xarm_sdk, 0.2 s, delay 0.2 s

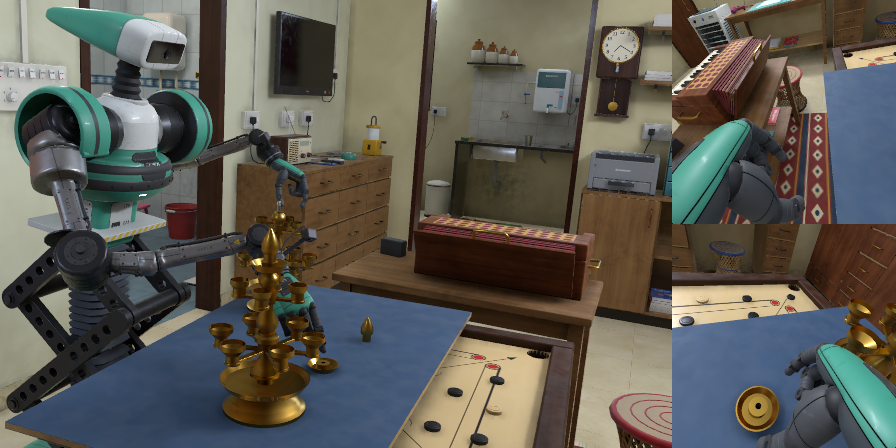R 608 -141 101, 25 26 -93, 71 -70 0, 54, tips 15 0 124, 15 93 126, 6 43 74, -10 40 66, -21 39 59. L 279 462 252, 15 -33 -93, -91 -42 0, 28, tips 15 -17 124, 15 -76 126, 7 -43 74, -10 -40 66, -22 -39 60. Base. Camera 1075 -1301 581, -34 92 -20, 93 36 6
right.set_servo_cartesian([608.2, -140.6, 101.1, -179.8, -21.5, 45.5])
right.set_gripper_position(474)
right.move_thumb(14.8, -0.3, 124.4)
right.move_index(14.5, 93.2, 125.6)
right.move_middle(6.5, 43.4, 73.8)
right.move_ring(-9.6, 40.0, 66.3)
right.move_little(-20.9, 39.5, 59.5)
left.set_servo_cartesian([279.3, 462.0, 252.4, -179.8, -21.1, -65.0])
left.set_gripper_position(249)
left.move_thumb(15.1, -16.6, 124.3)
left.move_index(15.0, -76.4, 125.6)
left.move_middle(6.7, -43.2, 73.6)
left.move_ring(-10.1, -40.1, 66.0)
left.move_little(-21.7, -38.8, 59.5)
base.move(0.0, 0.0, 0.0)

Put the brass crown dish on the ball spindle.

right.set_servo_cartesian([610.9, -139.0, 90.8, -179.8, -21.3, 44.9])
right.move_thumb(15.0, -0.5, 124.3)
right.move_index(14.6, 92.5, 125.6)
right.move_middle(6.5, 43.6, 73.4)
right.move_little(-21.5, 39.6, 58.9)
left.set_servo_cartesian([279.1, 461.9, 252.5, -179.8, -21.2, -65.0])
left.set_gripper_position(255)
left.move_thumb(15.1, -16.7, 124.3)
left.move_index(15.0, -76.2, 125.5)
left.move_middle(6.7, -43.5, 73.4)
left.move_little(-21.2, -39.1, 58.9)
